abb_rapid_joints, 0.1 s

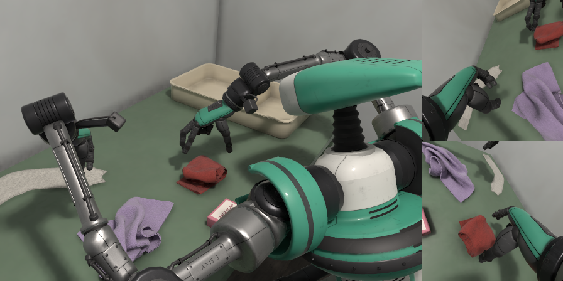R joints 148 11 -94 103 101 -54 36, 444 178 93, 0 0 -100, 48 88 0, 96, tips 15 -12 123, 23 104 125, 7 107 125, -9 41 66, -22 39 60. L joints 130 109 -65 103 112 -94 -23, 403 504 148, 1 -1 -100, -91 41 -1, 34, tips 15 -23 124, 23 -72 126, 6 -71 125, -10 -40 66, -21 -39 60. Torso joints 44. Base. Camera -282 637 644, 72 -46 -52, -51 -86 6
T_ROB_R: MoveAbsJ [147.9,11.2,-93.6,103.2,100.6,-54.5,36.2], vmax, fine, tool0;
T_ROB_R: g_MoveTo 96.0;
T_ROB_R: Set_thumb [14.6,-11.8,122.7];
T_ROB_R: Set_index [23.5,104.3,124.8];
T_ROB_R: Set_middle [6.7,106.5,125.4];
T_ROB_R: Set_ring [-9.5,40.5,66.1];
T_ROB_R: Set_little [-21.6,38.9,59.8];
T_ROB_L: MoveAbsJ [130.3,109.4,-65.3,102.8,112.3,-94.5,-23.3], vmax, fine, tool0;
T_ROB_L: g_MoveTo 33.8;
T_ROB_L: Set_thumb [14.8,-22.6,124.2];
T_ROB_L: Set_index [23.4,-71.5,125.7];
T_ROB_L: Set_middle [6.2,-71.2,125.1];
T_ROB_L: Set_ring [-9.7,-40.2,66.3];
T_ROB_L: Set_little [-21.4,-39.2,59.8];
Set_torso [44.3];
Set_base [0.0,0.0,0.0];

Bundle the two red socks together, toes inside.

T_ROB_R: MoveAbsJ [151.4,9.5,-96.0,105.3,96.1,-55.0,50.0], vmax, fine, tool0;
T_ROB_R: g_MoveTo 95.7;
T_ROB_R: Set_thumb [14.7,-12.0,122.7];
T_ROB_R: Set_index [23.5,105.5,124.5];
T_ROB_R: Set_middle [6.6,106.7,125.3];
T_ROB_R: Set_ring [-9.5,40.6,66.2];
T_ROB_R: Set_little [-21.4,38.9,59.8];
T_ROB_L: g_MoveTo 33.5;
T_ROB_L: Set_thumb [15.0,-22.0,124.1];
T_ROB_L: Set_middle [6.2,-71.7,125.1];
T_ROB_L: Set_ring [-9.7,-40.2,66.5];
T_ROB_L: Set_little [-21.5,-39.2,60.1];
Set_base [0.1,0.0,0.0];
